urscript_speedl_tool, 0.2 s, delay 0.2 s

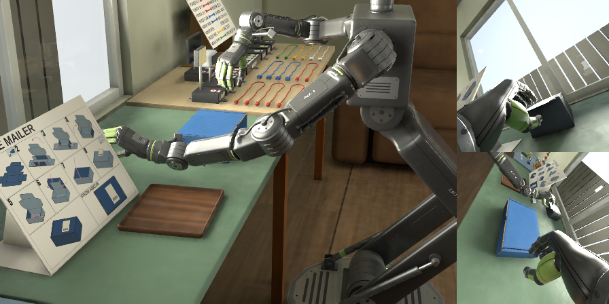R 16 565 2018, 0 100 1, -66 1 -75, 30, tips 15 25 124, 21 69 125, 4 69 125, -12 70 121, -27 72 109. L -355 652 1667, -85 47 25, 49 87 2, 30, tips 15 -24 124, 21 -69 125, 4 -70 125, -12 -70 122, -27 -72 109. Base. Camera 727, 0 37 93, 100 1 0

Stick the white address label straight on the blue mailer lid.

speedl(in_tool([0.000, 0.000, 0.000, 0.00, 0.00, 0.00]), a=5) # right
rq_move(175) # right
set_thumb([0.000, 0.000, 0.000]) # right
set_index([0.000, 0.000, 0.000]) # right
set_middle([0.000, 0.000, 0.000]) # right
set_ring([0.000, 0.000, 0.000]) # right
set_little([0.000, 0.000, 0.000]) # right
speedl(in_tool([0.000, 0.000, 0.000, 0.00, 0.00, 0.00]), a=5) # left
rq_move(175) # left
set_thumb([0.000, 0.000, 0.000]) # left
set_index([0.000, 0.000, 0.000]) # left
set_middle([0.000, 0.000, 0.000]) # left
set_ring([0.000, 0.000, 0.000]) # left
set_little([0.000, 0.000, 0.000]) # left
set_base([0.000, 0.000, 0.00])
